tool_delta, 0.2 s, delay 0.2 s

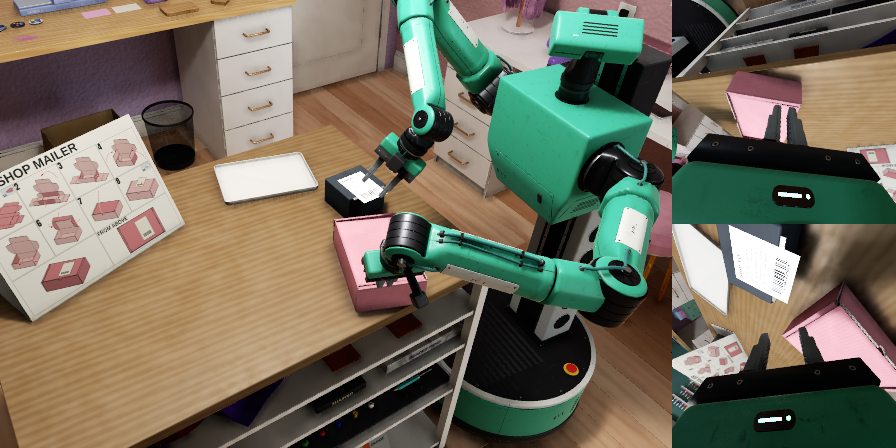R 122 852 1167, -54 84 4, 75 50 -44, 43. L 126 863 857, -8 91 42, -98 1 -21, 10. Base. Camera 1864, 2 64 77, 100 -3 0

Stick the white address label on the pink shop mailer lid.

R514533485524524512503 L500500500500500500501 B500500500
